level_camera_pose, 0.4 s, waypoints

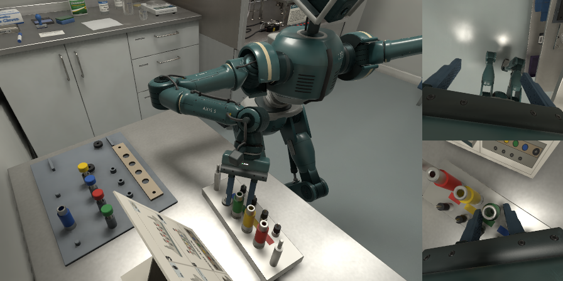R 82 528 405, -12 89 -45, -97 0 25, 39. L 642 316 662, 0 100 0, -94 0 -35, 110. Base. Camera 606, 2 63 77, 100 -3 0
R521632351488589455403500525039 L660579415500600500406500465110 B500500500

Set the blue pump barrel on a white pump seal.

R521629351488589455403500525035
